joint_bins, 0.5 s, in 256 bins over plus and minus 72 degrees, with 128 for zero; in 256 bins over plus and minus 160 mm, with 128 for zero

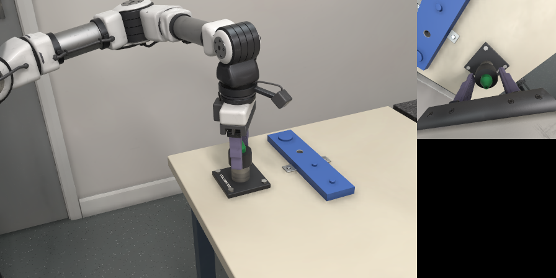R joints -17 94 85 102 85 95 135, 659 -280 64, 1 1 -100, -65 -76 -1, 54. Torso joints 546. Base. Camera 282 -966 541, 36 79 -49, 90 -44 -5

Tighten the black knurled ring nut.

128 132 131 128 125 124 30 125 128 128 128 128
